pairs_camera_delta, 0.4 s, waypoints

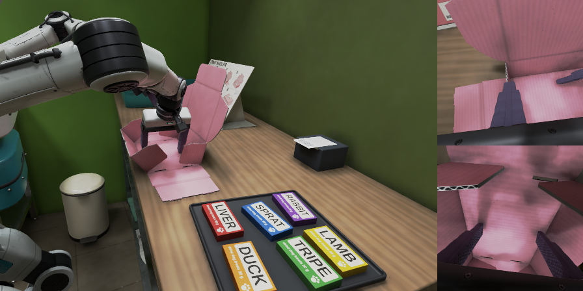R -181 17 852, -24 64 73, -91 11 -40, 104. L -191 -101 952, 41 75 52, 42 36 -83, 0. Base. Camera 358, 5 -93 -37

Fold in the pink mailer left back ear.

R: position x=-1 y=+19 z=+3 rotation rx=-1.5 ry=-0.2 rz=-0.9 grip=+1 | L: position x=-6 y=+27 z=+9 rotation rx=-0.4 ry=-0.2 rz=+0.7 | base forward=+0 left=+0 turn_left=+0.0
